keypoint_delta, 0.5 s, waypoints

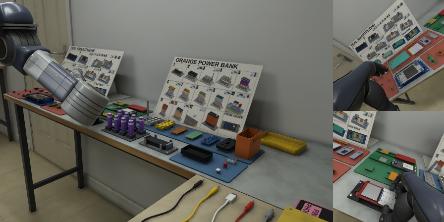R -315 362 1091, -28 92 28, 65 -4 76, 23, tips 17 20 107, 17 72 108, 6 44 64, -10 43 57, -22 41 52. L -773 148 1336, 0 100 0, -64 0 -76, 96, tips 15 12 123, 21 -106 124, 4 -106 125, -13 -107 122, -28 -104 102. Base. Camera 385, 1 29 96, 100 -3 0

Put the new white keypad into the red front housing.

R503503504504498505484501481t500504499i501495499m500500500r500500500l501499501 L500500500500500500500500500 B500500500
